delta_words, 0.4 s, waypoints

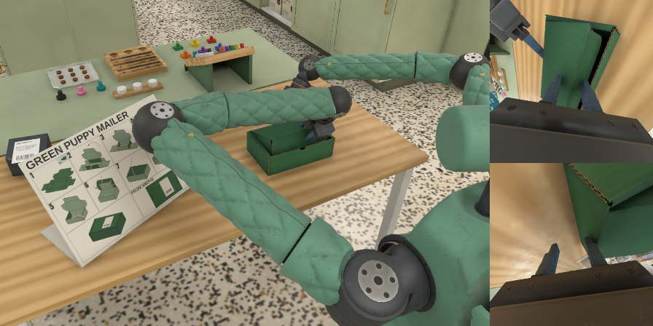R 132 852 1307, -49 73 -48, 39 -31 -87, 49. L 198 789 1150, -25 82 52, 35 58 -74, 37. Base. Camera 910, 0 62 78, 100 0 0

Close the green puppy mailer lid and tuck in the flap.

R right 1 near 2 tipaway 0 open 1 L right 5 down 16 near 11 tipnear 4 tipright 2 open 19 B500500500
